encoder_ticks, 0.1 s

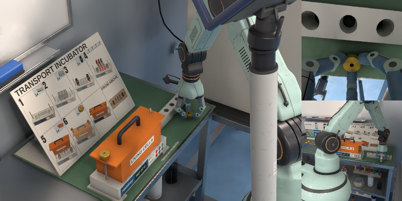R joints 22 35 105 6 31 77, 426 -191 804, 0 0 -100, -25 -97 0, 22, tips 0 -19 146, 17 10 146, -16 10 146. Torso joints 243. Base. Camera -389 910 1884, 54 -59 -60, -74 -67 0
2304,2446,3246,2119,2405,2921,22,0,-19,146,17,10,146,-16,10,146,243,0,0,2048

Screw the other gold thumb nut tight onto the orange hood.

2304,2437,3247,2118,2412,2922,8,0,-7,141,5,3,139,-1,1,138,243,0,0,2048
